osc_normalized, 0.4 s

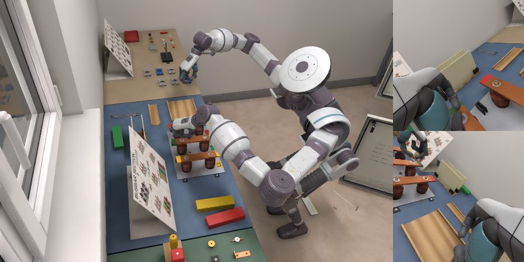R 661 -417 161, 0 0 -100, 91 42 0, 7, tips 24 39 133, 26 78 136, 8 54 93. L 781 9 115, 3 -16 -99, -94 34 -8, 0, tips 24 -43 133, 28 -70 136, 9 -55 79. Base. Camera 988 1242 1262, -17 -73 -66, -98 21 2

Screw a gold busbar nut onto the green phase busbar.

[0.000, 0.000, 0.000, 0.000, 0.000, 0.000, 0.89, 0.000, 0.000, 0.000, 0.000, 0.000, 0.000, 0.000, 0.000, 0.000, 0.001, -0.004, -0.018, 0.001, -0.001, 0.010, 1.00, 0.000, 0.000, 0.000, 0.000, 0.000, 0.000, 0.000, 0.000, 0.000, 0.000, 0.000, 0.000]
